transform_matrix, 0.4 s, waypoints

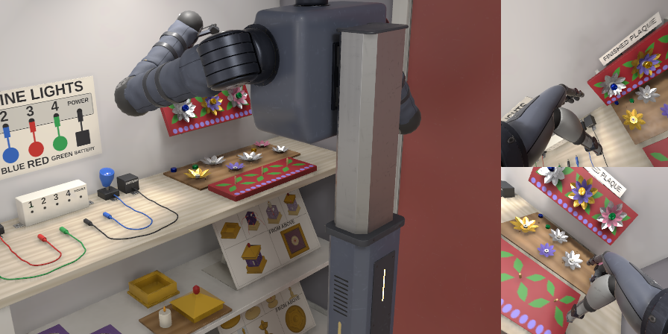R 475 -362 139, 3 11 -99, 99 10 4, 72, tips 15 -12 123, 15 105 124, 7 44 75, -10 40 66, -22 39 60. L 591 -18 314, 0 0 -100, -100 0 0, 96, tips 15 12 123, 21 -106 124, 4 -106 125, -13 -107 122, -28 -104 102. Base. Camera -789 971 683, 69 -64 -35, -69 -73 -2
right matrix: -0.106 0.994 0.028 0.475 0.989 0.102 0.109 -0.362 0.105 0.040 -0.994 0.139; gripper: 0.072; thumb: 0.015 -0.012 0.123; index: 0.015 0.105 0.124; middle: 0.007 0.044 0.075; ring: -0.010 0.040 0.066; little: -0.022 0.039 0.060
left matrix: 0.000 -1.000 0.001 0.591 -1.000 0.000 0.001 -0.018 -0.001 -0.001 -1.000 0.314; gripper: 0.096; thumb: 0.015 0.012 0.123; index: 0.021 -0.106 0.124; middle: 0.004 -0.106 0.125; ring: -0.013 -0.107 0.122; little: -0.028 -0.104 0.102
base: 0.000 0.000 0.000

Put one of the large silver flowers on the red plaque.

right matrix: -0.197 0.980 0.006 0.568 0.975 0.195 0.106 -0.285 0.102 0.027 -0.994 0.098; index: 0.015 0.106 0.124; ring: -0.010 0.040 0.067; little: -0.021 0.039 0.060
left matrix: 0.000 -1.000 0.000 0.591 -1.000 0.000 0.000 -0.018 0.000 0.000 -1.000 0.314
base: 0.000 0.000 -0.001
